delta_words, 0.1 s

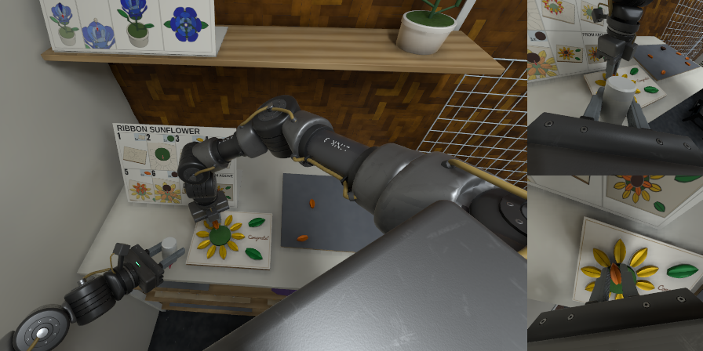R -166 717 377, 0 100 0, 90 0 45, 19. L -248 641 255, 56 42 71, 78 0 -62, 36. Base. Head -29 51. Camera 775, 0 78 63, 100 0 0

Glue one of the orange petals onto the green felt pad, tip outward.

R right 1 away 1 tipaway 0 close 9 L right 0 close 9 B500500500 E501500
